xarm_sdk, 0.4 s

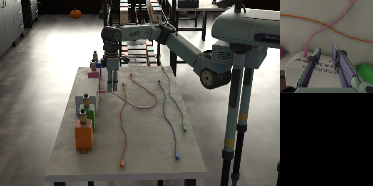R 655 220 99, 3 1 -100, -67 74 -1, 30. Base. Camera -204 1655 793, 41 -82 -40, -90 -44 0
arm.set_servo_cartesian([654.5, 219.7, 98.5, -179.6, 1.6, -137.5])
arm.set_gripper_position(210)
base.move(0.0, 0.0, 0.0)

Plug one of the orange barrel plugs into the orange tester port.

arm.set_servo_cartesian([598.0, 302.9, 94.1, -179.6, 1.7, -122.2])
base.move(0.2, 0.1, 0.0)
